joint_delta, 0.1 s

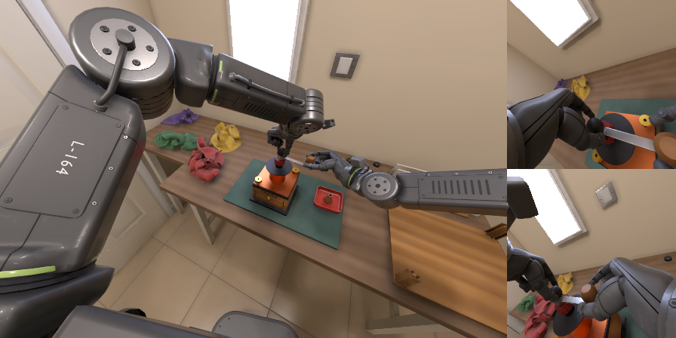R joints 120 47 -143 121 150 30 32, 545 -85 228, 22 91 -36, 97 -24 0, 18, tips 13 18 104, 13 61 105, 5 36 62, -8 34 56, -18 33 50. L joints 122 4 -122 87 88 -74 108, 569 -1 237, 0 -1 -100, -87 -49 0, 17, tips 13 -18 105, 12 -59 106, 5 -36 62, -9 -34 55, -18 -32 50. Torso joints 703. Base. Camera 135 13 576, 70 13 -70, 18 -98 0

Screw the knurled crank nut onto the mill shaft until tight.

R502500500501502499500501t500500500i500500500m501500500r499500500l500500500 L511472479474540485525493t500496500i500507500m500500500r500500500l500500500 T499 B500500500
